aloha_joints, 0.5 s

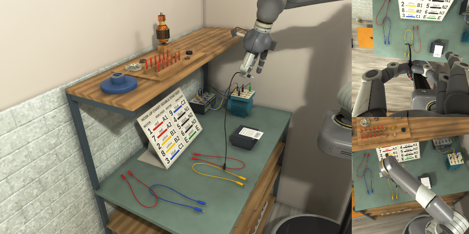R joints -38 -6 -3 101 -34 86 100, 456 223 521, 26 1 -97, 2 -100 0, 4, tips 0 -15 158, 30 95 176, 0 12 160, -30 95 176. Torso joints 848. Base. Camera 160 1200 910, 47 -73 -49, -86 -51 -6
[-0.656, -0.108, -0.055, 1.763, -0.589, 1.509, 1.740, 0.02, 0.000, -0.015, 0.158, 0.030, 0.095, 0.176, 0.000, 0.012, 0.160, -0.030, 0.095, 0.176, 0.848, 0.000, 0.000, 0.000]

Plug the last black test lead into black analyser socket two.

[-0.645, -0.108, -0.065, 1.814, -0.554, 1.434, 1.759, 0.00, 0.000, 0.001, 0.148, 0.030, 0.096, 0.176, 0.000, -0.014, 0.141, -0.030, 0.095, 0.176, 0.848, 0.000, 0.000, 0.000]
